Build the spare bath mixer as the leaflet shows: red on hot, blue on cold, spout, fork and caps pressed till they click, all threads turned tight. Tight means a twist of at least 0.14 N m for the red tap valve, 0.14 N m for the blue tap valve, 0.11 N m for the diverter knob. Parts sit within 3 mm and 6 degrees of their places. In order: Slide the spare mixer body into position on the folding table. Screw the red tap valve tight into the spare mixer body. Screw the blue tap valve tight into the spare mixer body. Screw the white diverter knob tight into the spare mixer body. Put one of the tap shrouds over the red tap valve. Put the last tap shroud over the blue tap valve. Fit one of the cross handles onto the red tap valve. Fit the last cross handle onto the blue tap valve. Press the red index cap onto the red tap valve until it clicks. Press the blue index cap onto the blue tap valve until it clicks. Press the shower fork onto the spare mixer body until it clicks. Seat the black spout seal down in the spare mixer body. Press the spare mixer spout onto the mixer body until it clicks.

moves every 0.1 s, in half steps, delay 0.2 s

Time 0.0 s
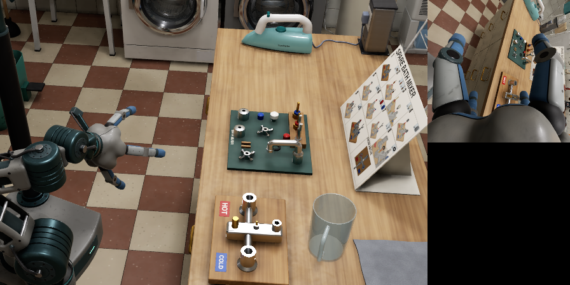C540 R453740533535561571593487465160t500407658i593500658m500593658r407500658e371713469

hold
R500494500
R500480500e500482500
R500464500e500464500
R500452500e500454500
R500452500e502454499
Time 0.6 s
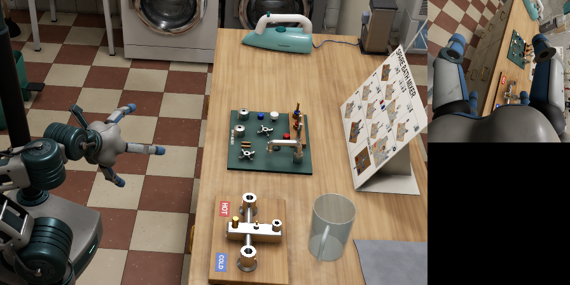C540 R453737533535561571593487465160t500407658i593500658m500593658r407500658e371712469

R500458500e500458500
R500470500e498464501
hold
hold
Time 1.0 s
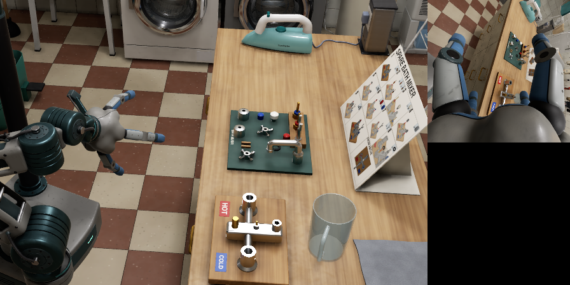C540 R453727533535561571593487465160t500407658i593500658m500593658r407500658e371700469

hold
hold
hold
B500500501
B497500507
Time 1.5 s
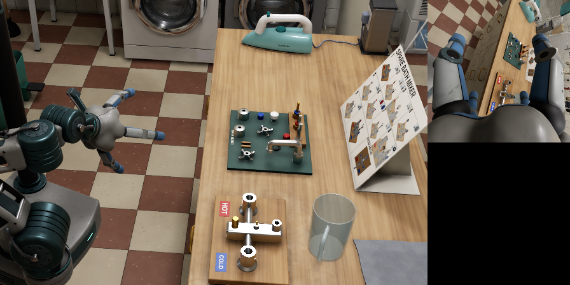C540 R453726533535561571593487465160t500407658i593500658m500593658r407500658e371700469

B493500516
B489500528
B485499538
R499500502 B481499547
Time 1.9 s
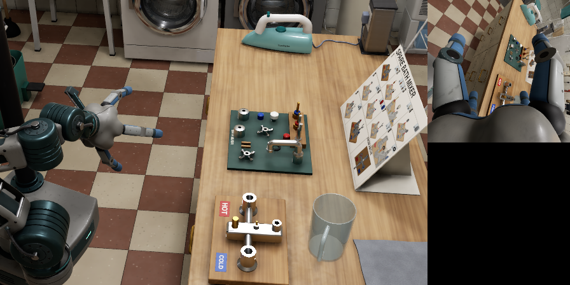C540 R450726537532561572594487469160t500407658i593500658m500593658r407500658e370700470

B478499554
B475499561
B473498568
B471498573
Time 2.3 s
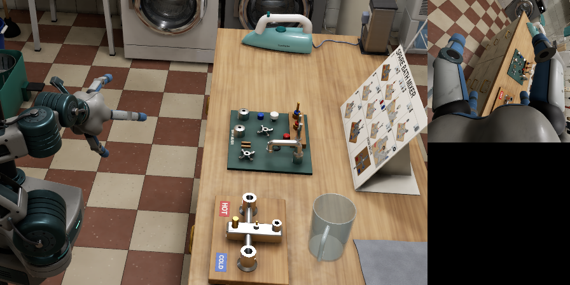C540 R436727551520561576598487485160t500407658i593500658m500593658r407500658e368700472

B469498575
B468498577
B467497580
B467497580
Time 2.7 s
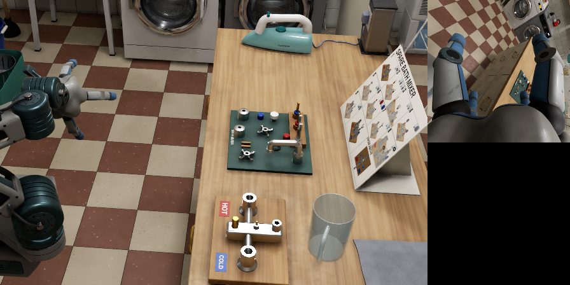C540 R412726568502561579599487507160t500407658i593500658m500593658r407500658e365700475

B468497577
B470498572
B472498568
B474498564
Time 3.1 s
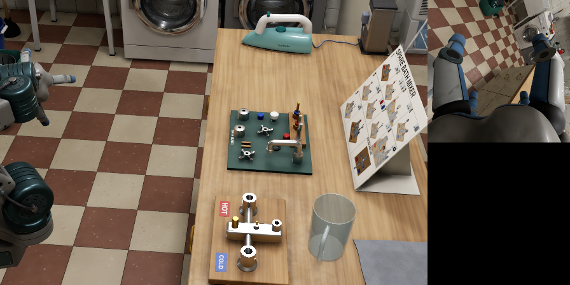C540 R385726578483561577594487531160t500407658i593500658m500593658r407500658e360700477

B476498559
B479499549
B483499540
B487499532
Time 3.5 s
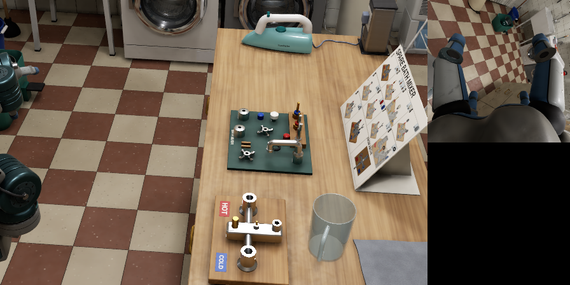C540 R362726582470561573587487547160t500407658i593500658m500593658r407500658e357700478

B491499524
B495499513
R502500499 B501499506
B510499509
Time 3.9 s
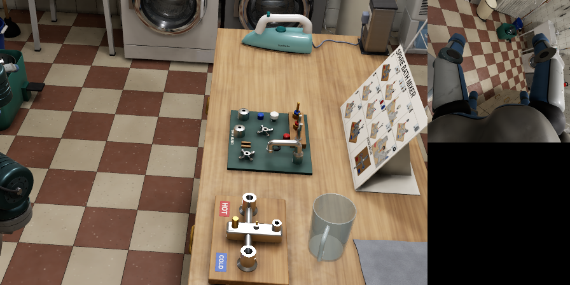C540 R353726582465561571584487553160t500407658i593500658m500593658r407500658e355700478

B523500519
B535500531
B545501541
R501500502 B553502547
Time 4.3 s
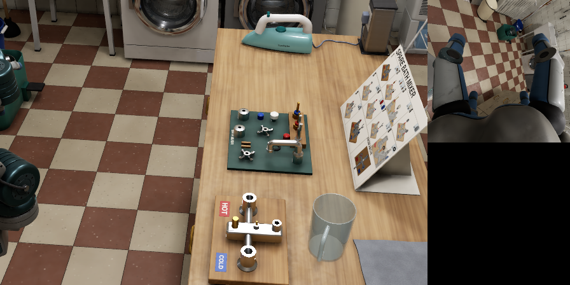C540 R358726587462561569581487556160t500407658i593500658m500593658r407500658e364700483

R499500502 B560503552
B563503553
B564504553
B562504551
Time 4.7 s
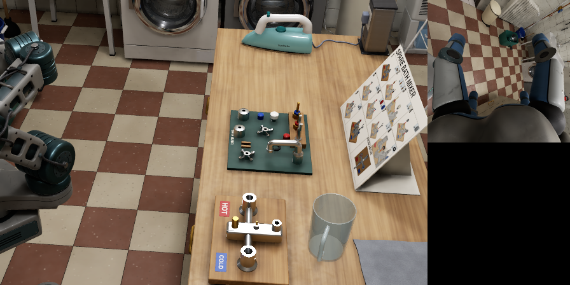C540 R368726605452561563573487567160t500407658i593500658m500593658r407500658e389700502

B558503546
B551503539
B541502532
B530502523
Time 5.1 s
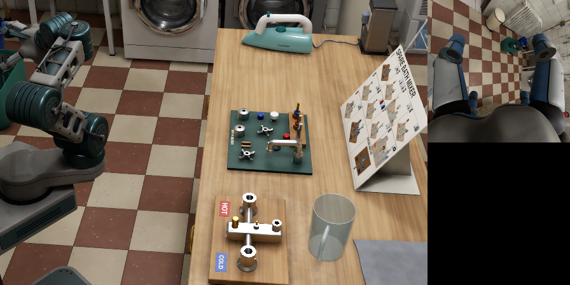C540 R376727623444561556562487577160t500407658i593500658m500593658r407500658e411700525

B518501512
R501500498 B508501502
B503501491
B506501479
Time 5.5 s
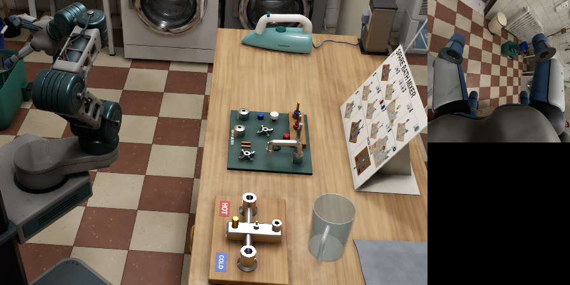C540 R378727630441561553559487580160t500407658i593500658m500593658r407500658e418700533

B511501467
B515500456
B518500446
R501498498 B522500437
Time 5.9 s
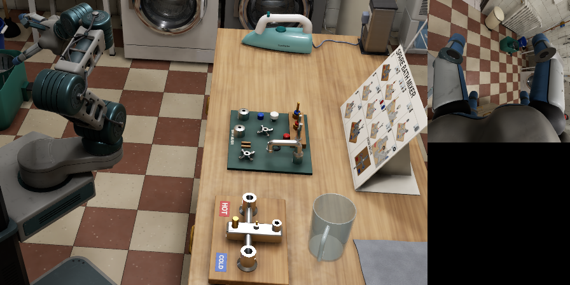C540 R388727633446561558565487575160t500407658i593500658m500593658r407500658e419700533

B524499430
B526499423
B527499419
B528498418
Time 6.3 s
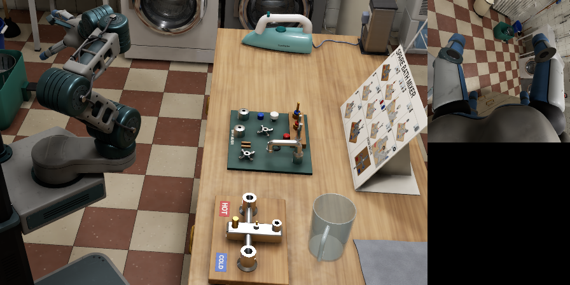C540 R411726636458561567578487561160t500407658i593500658m500593658r407500658e421700533

R502500501 B528498417
B527498421
B525498426
B523498432
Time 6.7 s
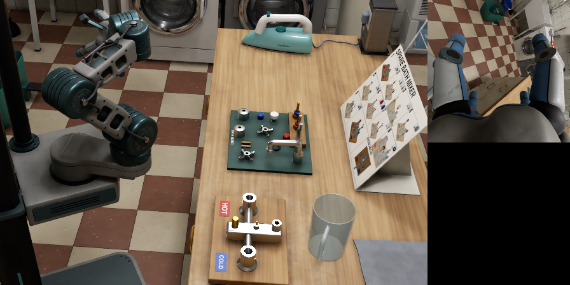C540 R438726635475561575590487541160t500407658i593500658m500593658r407500658e425700532

B521499441
B517499451
B513499461
B509499473
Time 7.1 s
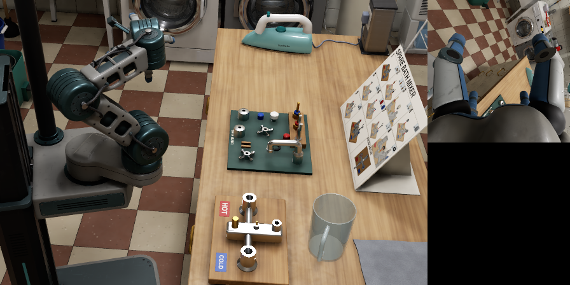C540 R459726630489561578596487524160t500407658i593500658m500593658r407500658e427700530

R498500501 B505500487
hold
hold
hold
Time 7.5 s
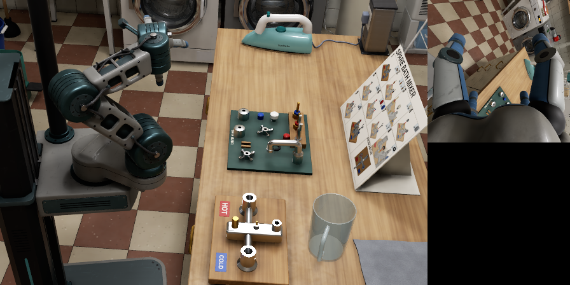C540 R464726627493561579597487519160t500407658i593500658m500593658r407500658e427700530

hold
hold
R524506497497502489500t500506500i494500500m500494500r506500500
R550514492494504477500t500512500i488500500m500488500r512500500
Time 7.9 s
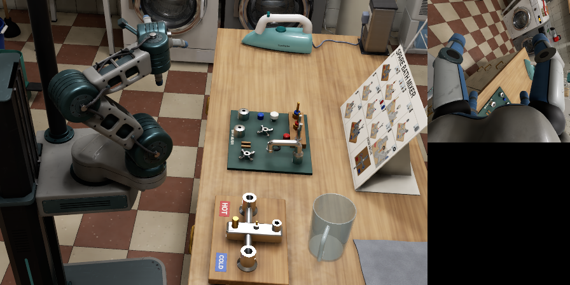C540 R464726627493561579597487519160t500407658i593500658m500593658r407500658e427700530

R567518487492504470500t500512500
R570518483489504467500t500511499i489500499m500489499r511500499
R570518477487504467500t500511500i489500500m500489500r511500500
R569518473486504469500t500511500i489500500m500489500r511500500
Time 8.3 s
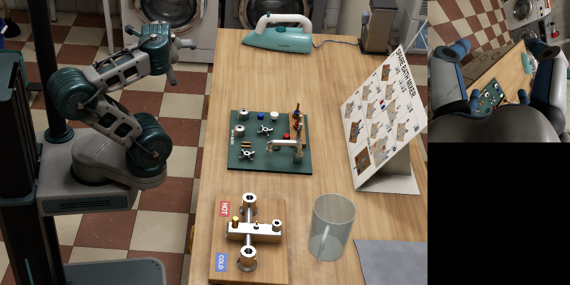C540 R477730625507565575593469518141t500420658i581500658m500581658r419500658e425701534

R568518468484506470500t500512500i488500500m500488500r512500500
R567518466481506471500t500511500i489500500m500489500r511500500
R563518463481504473500t500512500i489500500m500489500r511500500
R561516458478502475500t500512500i489500500m500489500r511500500
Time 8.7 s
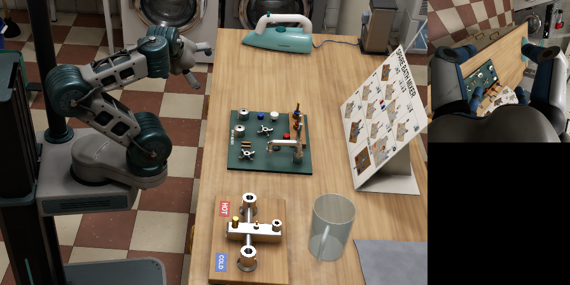C540 R492734619524569568585451520113t500435658i567500658m500567658r433500658e422702539

R559516451476502474500t500512500i489500500m500489500r511500500
R557516448474502475500t500510500i489500500m500489500r511500500
R552516445473502477500t500505500i490500500m500490500r510500500
R549518442472502481500t500503500i495500500m500495500r505500500
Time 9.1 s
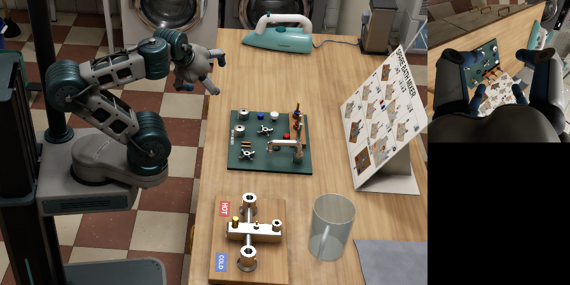C540 R503737610537573558576441527089t500448658i556500658m500556658r444500658e420702543

R544518438472502483500i499500500m500499500r501500500
R540516435471502485500t500508498i491500498m500491498r509500498
R535514431469500486500t500501500i498500500m500498500r502500500
R530516430468500488500
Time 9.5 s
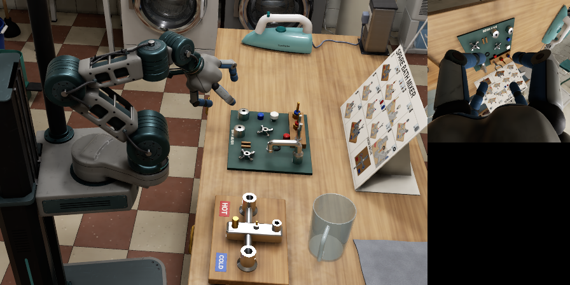C540 R515742596548578541567437540076t500454657i549500658m500549658r451500658e418704552

R524516428469500491500
R520514427468498495500i501500500m500501500r499500500
R515514423468498497500
R508514423467498498500
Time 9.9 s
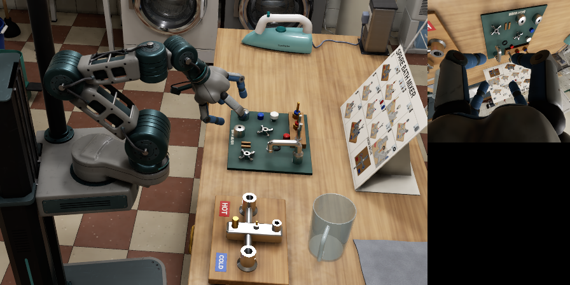C540 R521745580553581524562443555075t500453658i547500658m500547658r453500658e417705560

R500514423468498501500
R496514424468498503500
R490514424469498505500
R485512426470496508500
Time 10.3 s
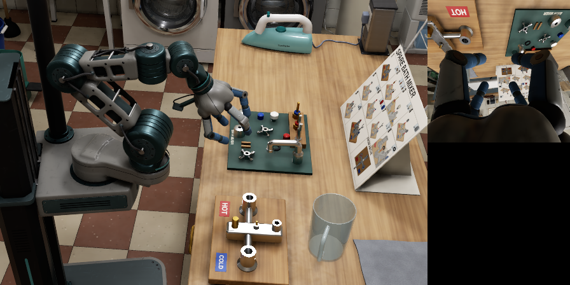C540 R522748563553584506560457567075t500453658i547500657m500547657r453500657e418706569

R477512424472496510500
R476514426473498513500
R491520433483500516500
R510530440492504519500
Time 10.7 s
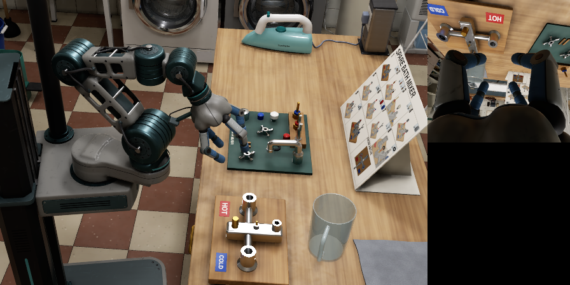C540 R518751546548587490560476576075t500453658i547500657m500547657r453500657e421706578

R526540441500508521500
R535546446504510520500
R536550448506510516500
R535554448504510514500
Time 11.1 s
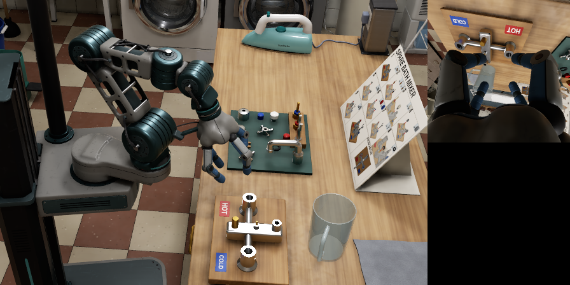C540 R522759534534593487566486574075t500453658i547500657m500547657r453500657e436694576

R530556448505512512500
R528554450503510509500
R521546458503508505500
R516534469501506502500
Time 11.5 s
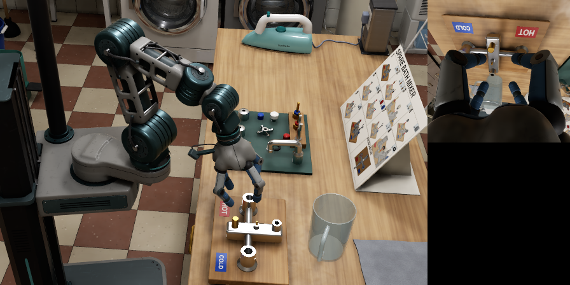C540 R528771523523597489572490569075t500453658i547500657m500547657r453500657e454686565

R509518484
R504506495500502500500
hold
hold
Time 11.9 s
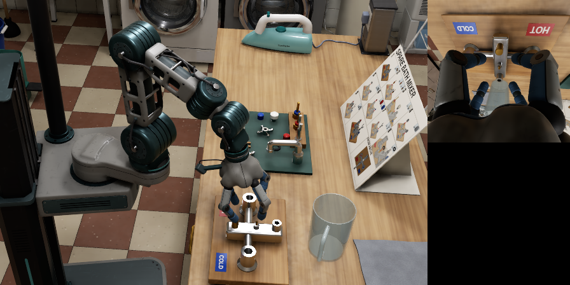C540 R530776519522597489574491566075t500453658i547500657m500547657r453500657e459685561

hold
R502518499
R505534497
R506542495
R505544497
